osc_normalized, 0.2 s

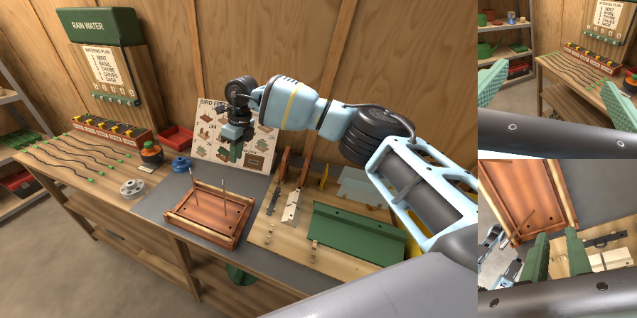R 558 -149 229, -2 9 -100, 66 -74 -8, 21. L 285 556 436, 98 19 -9, 17 -97 -17, 110. Base. Head -16 38. Camera 99 -25 592, 76 -22 -62, -28 -96 0

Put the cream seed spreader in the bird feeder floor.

[-0.088, -0.069, -0.062, -0.005, -0.099, -0.193, 0.63, 0.000, 0.000, 0.000, 0.000, 0.000, 0.000, -1.00, 0.000, 0.000, 0.000, 0.000, 0.000]
